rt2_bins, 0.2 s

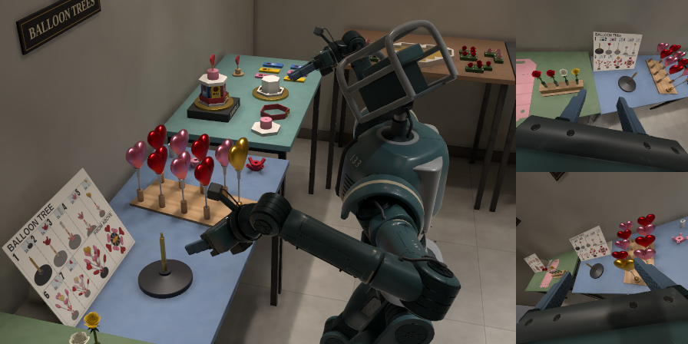R 342 -386 524, 82 36 -45, 21 -91 -35, 110. L 402 425 483, 71 -32 -62, -41 -91 0, 55. Base. Camera 103 1355 1217, 17 -84 -51, -98 -20 1

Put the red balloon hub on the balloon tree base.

0 128 128 128 128 128 128 0 128 128 128 128 128 128 126 126 135 119
